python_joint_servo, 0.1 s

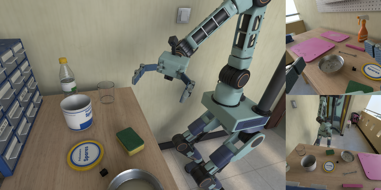R joints -11 2 -9 129 114 52 37, 544 220 1114, 65 74 -16, 76 -64 14, 138. Torso joints 230. Camera 701 582 1343, -26 -81 -53, -96 28 4
arm.servo_j([-0.188, 0.031, -0.152, 2.254, 1.995, 0.903, 0.639])
arm.gripper.move(0.138)
torso.move(0.230)

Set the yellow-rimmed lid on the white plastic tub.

arm.servo_j([-0.232, 0.053, -0.113, 2.232, 2.178, 0.712, 0.605])
